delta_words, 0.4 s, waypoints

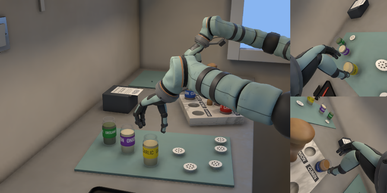R 181 383 1326, 0 100 0, -94 0 -35, 54, tips 13 6 105, 20 72 105, 5 73 105. L 17 406 860, 0 100 1, 85 0 -53, 55, tips 13 -5 105, 20 -73 105, 6 -73 106. Base. Camera 530, 0 35 94, 100 1 0

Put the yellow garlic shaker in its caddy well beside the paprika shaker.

R right 0 tipaway 0 open 1t500499500i500500500m500500500 L left 2 down 1 near 4 tipaway 0 open 1t500501500i500500500m500499500 B500500500
